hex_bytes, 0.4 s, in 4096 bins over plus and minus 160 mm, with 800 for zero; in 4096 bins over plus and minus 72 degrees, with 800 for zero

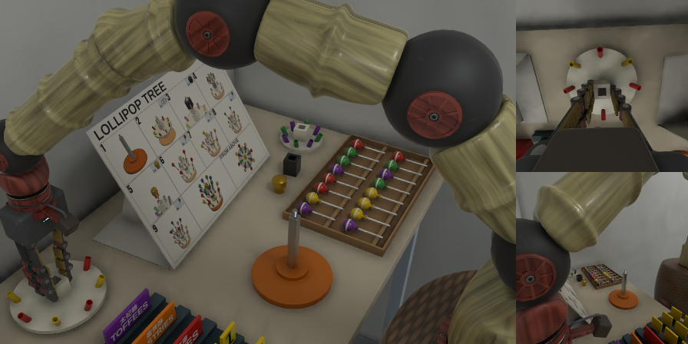R -350 739 694, 0 100 0, 51 0 86, 32. Base. Camera 788, 0 59 81, 100 0 0

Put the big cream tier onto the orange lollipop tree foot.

6A67FB560800800800D1D800800800
